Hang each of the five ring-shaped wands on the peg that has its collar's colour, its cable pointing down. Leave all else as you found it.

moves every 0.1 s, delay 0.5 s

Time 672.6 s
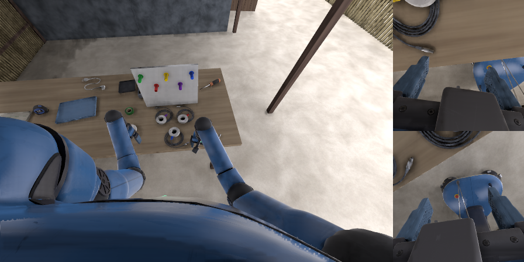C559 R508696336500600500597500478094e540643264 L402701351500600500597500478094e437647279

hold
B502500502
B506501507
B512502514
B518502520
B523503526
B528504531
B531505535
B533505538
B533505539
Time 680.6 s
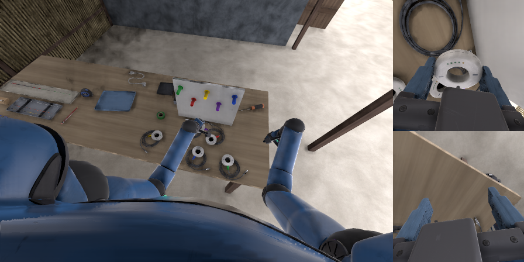C559 R608696334500600500545500411094e572643263 L505697373521580556563445555074e458650269

L517486499521515523500
L517486498521513524500
L517486498521512524500
L516487498519510523500
L514487498517507522500
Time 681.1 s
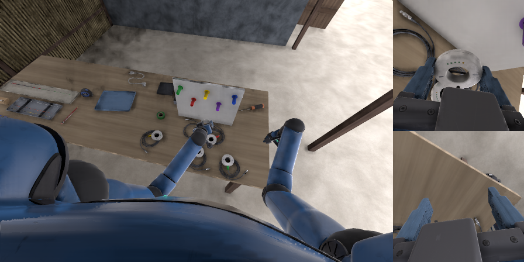C559 R608696334500600500545500411094e572643263 L515689372520560578593463505074e456651262

L511489498513504517500
L508493499509503511500
L504496499505502506500
hold
L499500500
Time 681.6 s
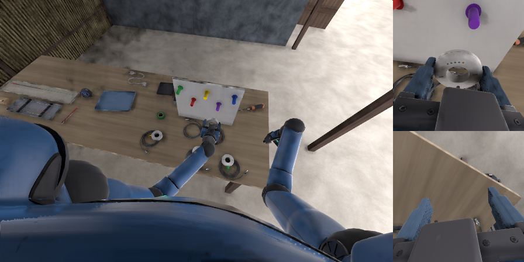C559 R608696334500600500545500411094e572643263 L524682371518535592597512477074e458651261

hold
hold
L501493508
L504487516
L506484521
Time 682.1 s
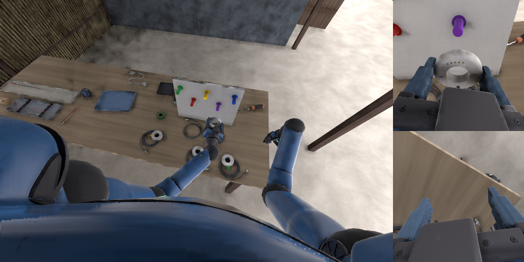C559 R608696334500600500545500411094e572643263 L527680371517527595592529475074e459650262

L506484524499500501500
L505488523
L505494520
L505498519
L504501518
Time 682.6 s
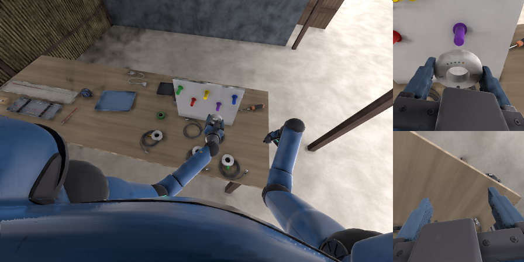C559 R608696334500600500545500411094e572643263 L528676376517527595593529475074e461650264

L504502518
L504503517
L504505515
L503506512
L501503506
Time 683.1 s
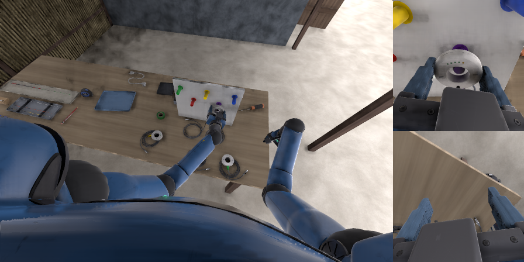C559 R608696334500600500545500411094e572643263 L531672388516528595592530475074e468648272

hold
hold
L499501499500500500520
L500501500
hold
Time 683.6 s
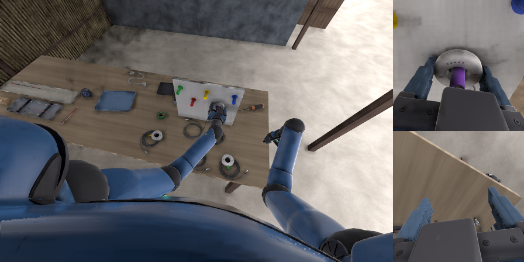C559 R608696334500600500545500411094e572643263 L533675396517527595592530475074e473644280

hold
hold
hold
hold
hold
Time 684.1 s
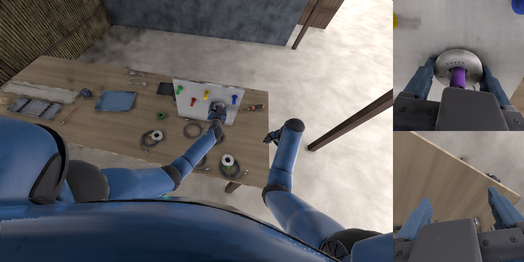C559 R608696335500600500545500411094e572643263 L533675396517527595592529475079e473644280

hold
L497499490
L495498479
L492498467499500499500
L490497459498499496500
L491503464492496488500
L494509476486493479500
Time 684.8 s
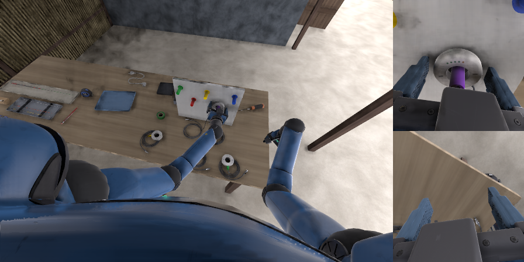C559 R608696334500600500545500411094e572643263 L533675396517527595592529475094e473644280

L497513487483491475500
L499515494481490475500
L499515496481489475500
L499514496481487476500
L499513495481486477500
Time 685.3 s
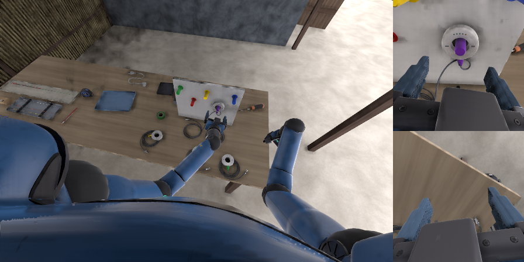C559 R608696335500600500545500411094e572643263 L529675378517534593596515477094e464649268

L499512494481485478500
L499513494481483479500
L500513495481482481500
L499514495480481482500
L499513495480480482500
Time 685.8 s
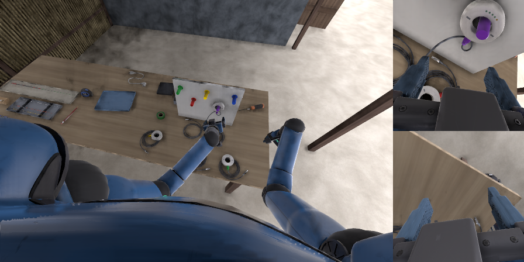C559 R608696334500600500545500411094e572643263 L528683374520556580593463503094e463649267

L499513494481479484500
L498512494481478485500
L498512493481478486500
L498512493481477488500
L499512494481476489500
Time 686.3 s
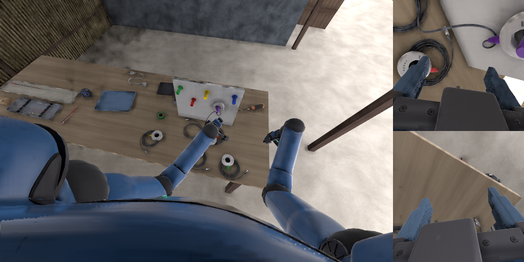C559 R608696334500600500545500411094e572643263 L528691371521576562564442550094e465648271

L499512494480475490500
L498512494481474492500
L498511494481474494500
L499510494482476495500
L499508495485479497500
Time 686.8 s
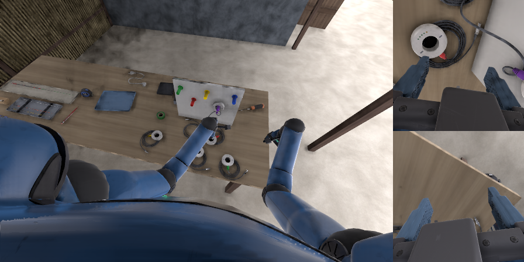C559 R608696334500600500545500411094e572643263 L527698368520589540518456588094e468646278

L499507495489484498500
L499504497492489499500
L499502498496494500500
L500500499499498500500
hold
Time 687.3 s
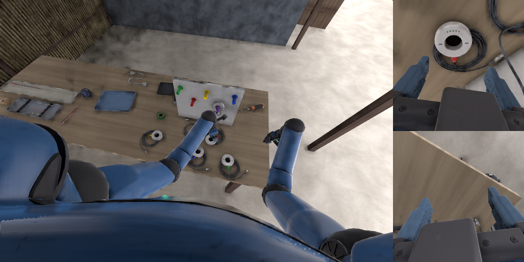C559 R608696334500600500545500411094e572643263 L526704364519597516468490594094e472642287

hold
L499508500
L498517500
L498521499500501500500
L498522499
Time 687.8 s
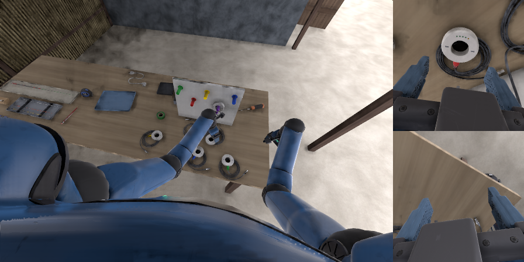C559 R608696334500600500545500411094e572643263 L526706363518598509454500589094e473640290

L498520499
L499517499501500501460
L499515499501500501460
L499513499500500500460
L499507500500500499460
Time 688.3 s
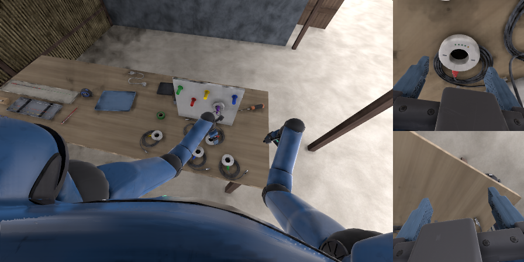C559 R608696334500600500545500411094e572643263 L525714363518598509455500589094e473640291

L500501500500500500460
L500501500500500500490
L500501500500500500490
L499501500500500500490
hold
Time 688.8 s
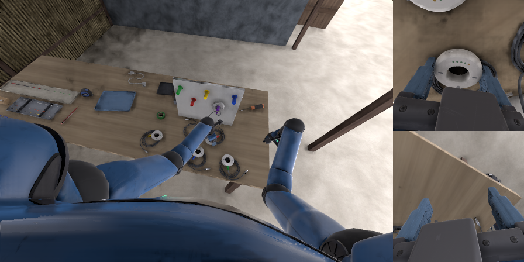C559 R608696334500600500545500411094e572643263 L525722363518598509455500589073e475639293

hold
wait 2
L498491501502503500500
L496480503504507500500
L494469505508512500500
L492463506512516501500
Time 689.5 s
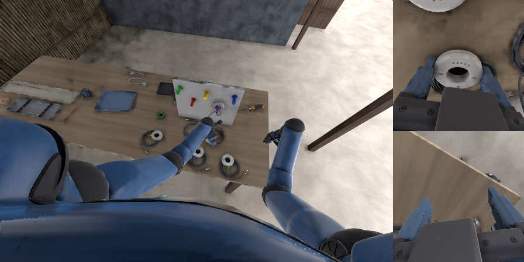C559 R608696335500600500545500411094e572643263 L525723363517598510455499589073e475639293

L489467507515521502500
L486475510518525504500
L486482511520526506500
L486485511521526507500
L485486511521525509500
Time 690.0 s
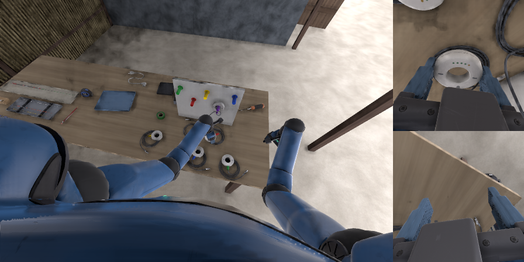C559 R608696334500600500545500411094e572643263 L523712364519597516468490594073e471642288

L485486510522524510500
L486486509521523511500
L486486510521522513500
L485486510522521515500
L485486510522521516500
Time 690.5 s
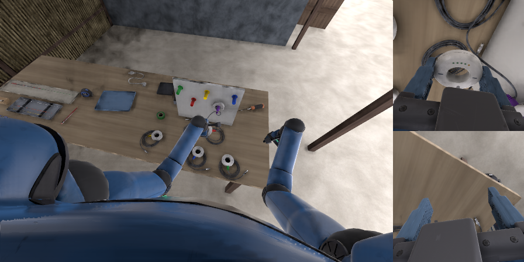C559 R608696334500600500545500411094e572643263 L515700370523589540517456588073e463647277

L486485510522520517500
L485485509522518518500
L485485509522516519500
L485484509523515520500
L485484509522514522500
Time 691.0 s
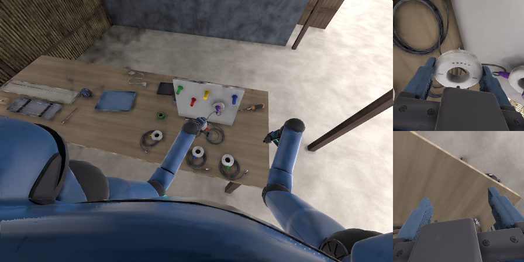C559 R608696334500600500545500411094e572643263 L507693375526573564562437547073e457650267

L485485509522512522500
L486486508521510521500
L488487506518508520500
L490490505514505516500
L493493504510503510500
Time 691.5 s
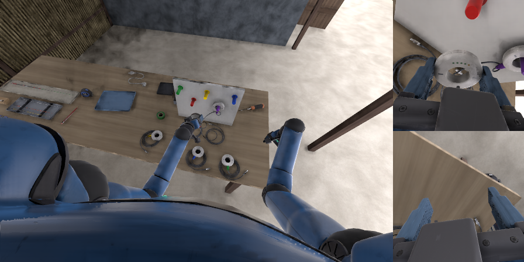C559 R608696334500600500545500411094e572643263 L499684381527551582590457497073e453651259

L497496502505502505500
L499499500
hold
hold
L500492507
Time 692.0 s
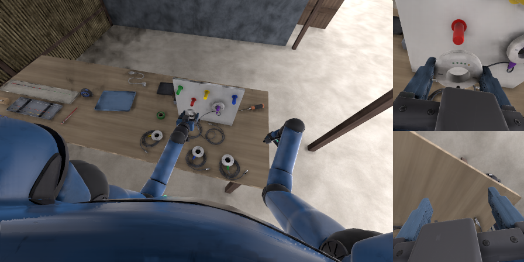C559 R608696334500600500545500411094e572643263 L492678385526531591597496474073e451651256

L501486515
L502487520
L503492521
L504497520
L504500519501499500500
L504501519
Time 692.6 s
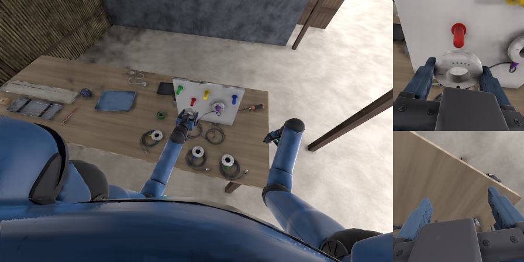C559 R608696334500600500545500411094e572643263 L492676386526530592596499473073e451651257

L505502518
L504505515
L503506512
L501503507
L500501501
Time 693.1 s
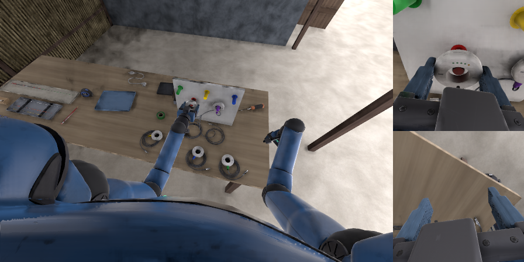C559 R608696334500600500545500411094e572643263 L493672396526529592596499473073e454650267

hold
hold
L500501500499500500521
hold
hold
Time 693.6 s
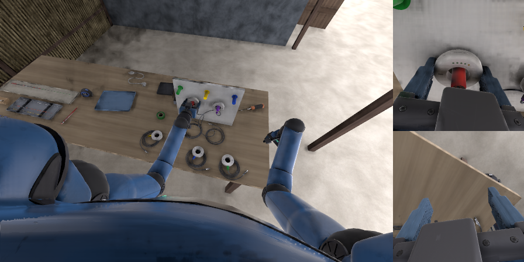C559 R608696334500600500545500411094e572643263 L495675405525529592597499474073e457648275

hold
hold
hold
hold
hold
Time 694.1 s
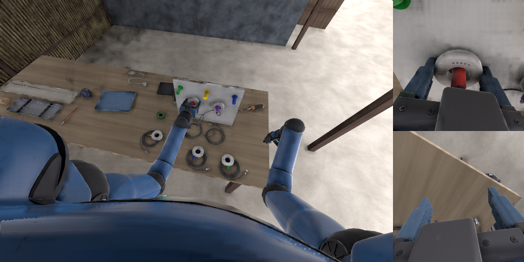C559 R608696335500600500545500411094e572643263 L495675405525529592597499474073e457648275

hold
L497498490
L495498479
L493498466
L491499456498501501500
L495508454489501506500
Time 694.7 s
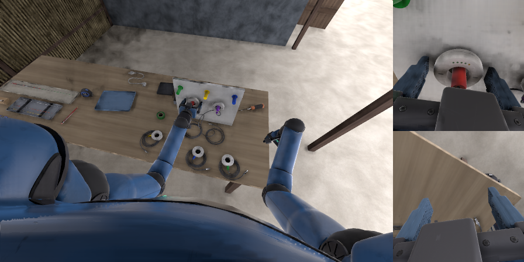C559 R608696334500600500545500411094e572643263 L495675405525530592597499474094e457648275

L501516458482501511500
L505521466478501513500
L507524471476502513500
L508523473476503512500
L507522472475504512500
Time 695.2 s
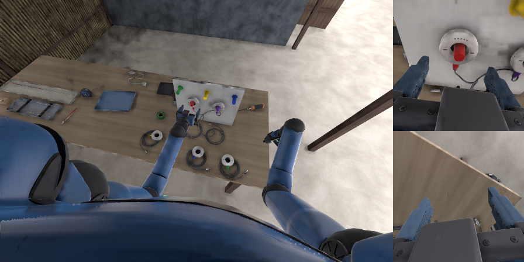C559 R608696334500600500545500411094e572643263 L492675388525534591596500473094e453651261

L507522471475504512500
L507521470475504512500
L507520470474505511500
L507519470474505510500
L507519470474505509500
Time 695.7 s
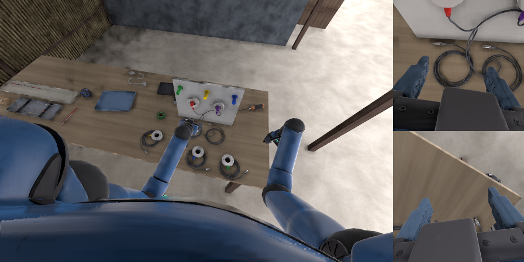C559 R608696334500600500545500411094e572643263 L495687370516573567594510467094e452651257

L507518470474505509500
L506515472476505508500
L506513475479505506500
L505510480483504504500
L503506486488502503500
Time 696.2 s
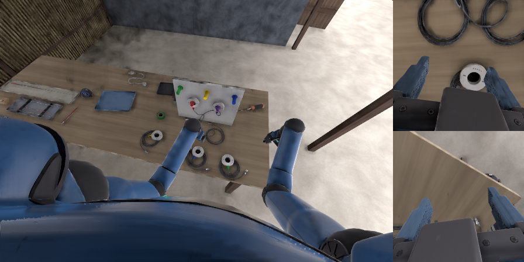C559 R608696334500600500545500411094e572643263 L498698353501597525588511454094e458650268

hold
L500500499
hold
hold
L501509500499500500500
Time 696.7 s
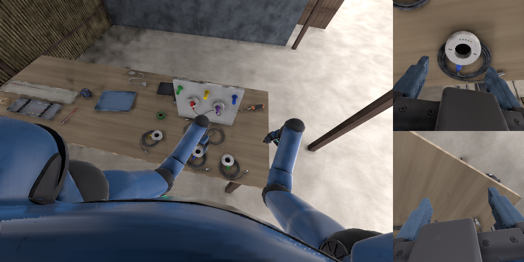C559 R608696334500600500545500411094e572643263 L501706340490599487583501444094e465646278

L501518501
L501522501
L502522501
L502520501500500500500
L501517501500500500460
L500515501500500500460
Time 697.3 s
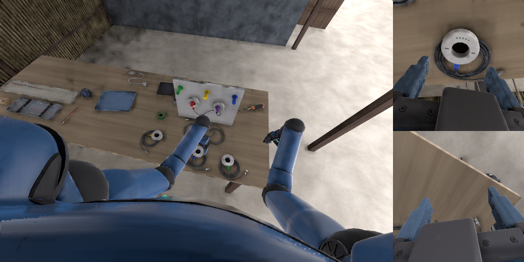C559 R608696335500600500545500411094e572643263 L502709339489598484583500444094e467646280

L500513501500500500460
L500507500500500500460
L500502500500500500460
L500501500501499500490
L500501500501499500490
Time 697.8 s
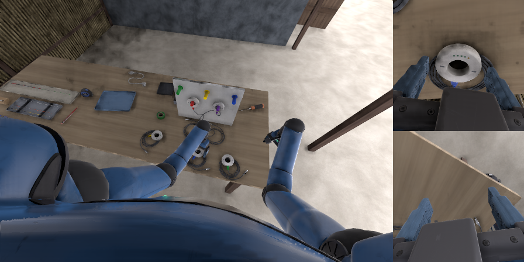C559 R608696334500600500545500411094e572643263 L502720340489598483583500444094e468644283

L500501500500500500490
hold
hold
hold
hold
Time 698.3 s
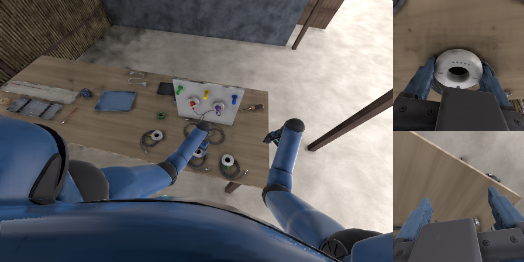C559 R608696335500600500545500411094e572643263 L502723340490598483583499445073e469644284

L501492502502499500500
L504482503504499500500
L508471505507499499500
L510464506509498498500
L515461510513497497500
L521463514518496496500
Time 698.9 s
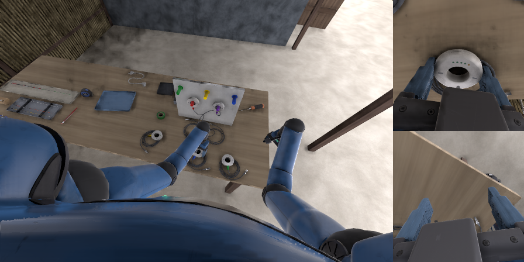C559 R608696335500600500545500411094e572643263 L502723340490598483583499444073e469644284

L525466517522496494500
L527470519524495493500
L528470520524495492500
L528470520524496491500
L528469519524496490500
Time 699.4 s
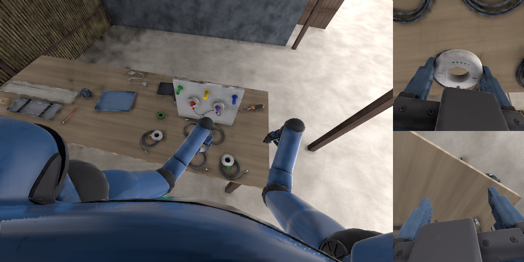C559 R608696334500600500545500411094e572643263 L509704345494600502586506449073e467646278

L528468519524496490500
L528468518524496490500
L528467518524496489500
L528467518524497488500
L528467517524498488500
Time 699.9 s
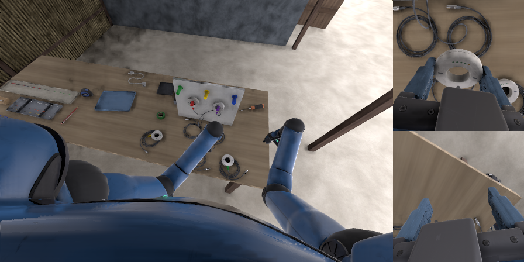C559 R608696334500600500545500411094e572643263 L522689354505591542591514460073e466648271

L525469515522499489500
L522472512519499490500
L517479509514500492500
L511486506510500495500
L505493503505500498500
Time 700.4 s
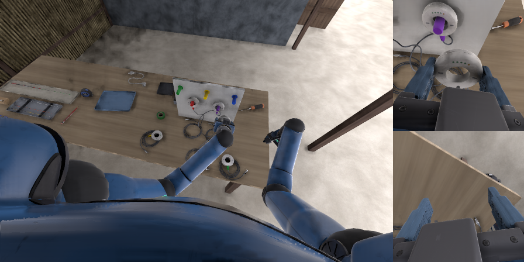C559 R608696334500600500545500411094e572643263 L540669366517557581596508474073e468648268

hold
hold
hold
hold
L500493508
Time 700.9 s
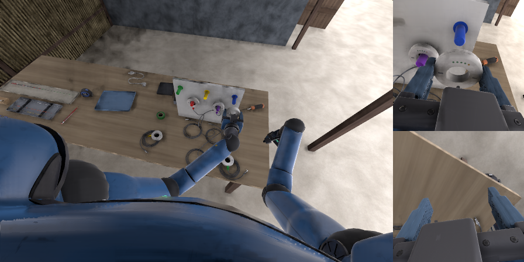C559 R608696334500600500545500411094e572643263 L549657371522529593597501477073e472647269

L500486516500500499500
L501487520
L502491521
L504496521
L504500520
L505501519
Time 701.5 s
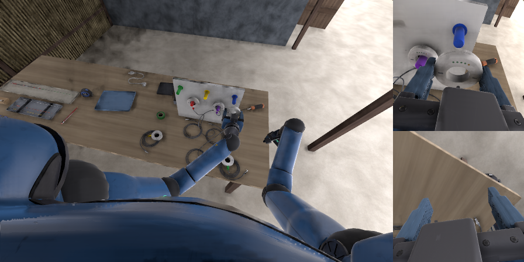C559 R608696334500600500545500411094e572643263 L549656372522529593597501477073e473647270

L504502518
L504505516
L503506512
L501503507
hold
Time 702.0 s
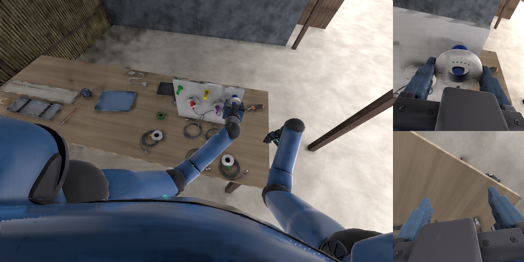C559 R608696334500600500545500411094e572643263 L551653384522529593597500477073e478644277

hold
hold
hold
L500500499500500500521
hold
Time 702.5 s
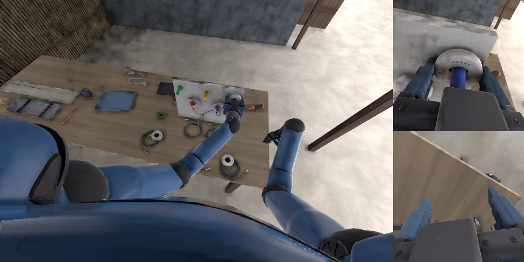C559 R608696334500600500545500411094e572643263 L553655392522529593597500477073e481641282

hold
hold
hold
hold
hold
hold
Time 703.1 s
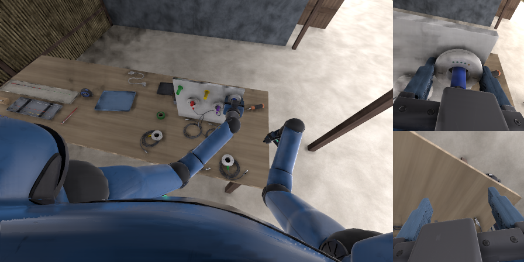C559 R608696334500600500545500411094e572643263 L553655392522529593597500477073e481641282

L498499491
L495498479
L492498465
L491501456497500500500
L492513454488499501500
L495526458480499503500
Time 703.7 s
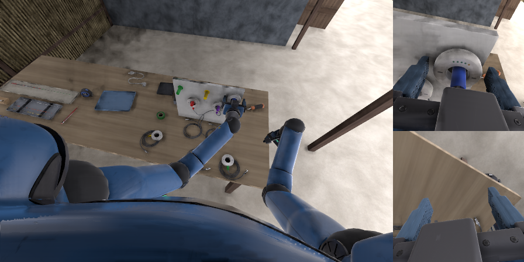C559 R608696334500600500545500411094e572643263 L553655392522529593597500477094e481641282

L499533465475499503500
L501536471473499503500
L502536472473499504500
L501536471473499504500
L501534470473498504500
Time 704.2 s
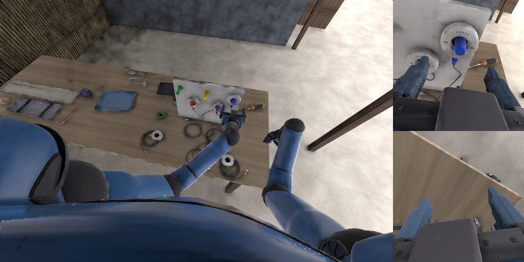C559 R608696335500600500545500411094e572643263 L549657373522537590597499477094e474646271

L500533469473498505500
L500532469473498505500
L500532469473498505500
L500531470473498505500
L500530470474498505500
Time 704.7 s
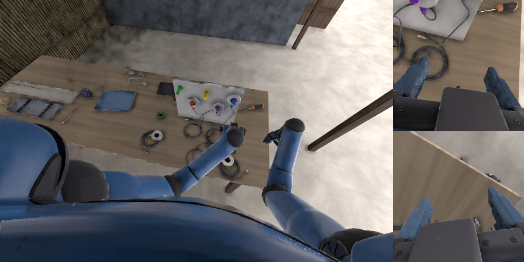C559 R608696334500600500545500411094e572643263 L549676355517576562598495480094e475646271

L499527471476498505500
L499523474479498505500
L500517481484498503500
L500510487489499502500
L500505493494500501500
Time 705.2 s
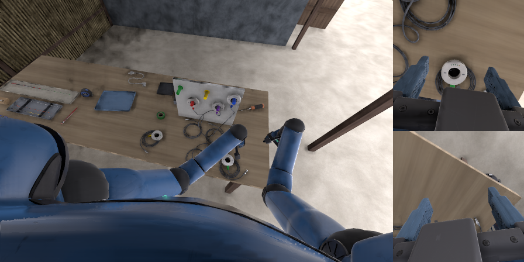C559 R608696334500600500545500411094e572643263 L549695338506598517599496487094e482642278

hold
hold
hold
L499508501
L499517501
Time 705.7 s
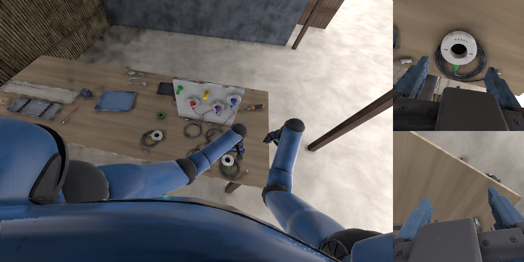C559 R608696334500600500545500411094e572643263 L549706325499598482600500491094e489636285

L499521501
L500521502500499500500
L500519501
L500516501501500500460
L499514501501500500460
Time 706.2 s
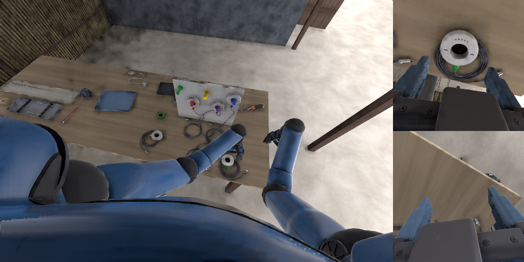C559 R608696334500600500545500411094e572643263 L549709325498598481600500491094e489636286

L500513501500500500460
L500507501
L500502500500500500460
L499501499500500500460
L499501499500500500490
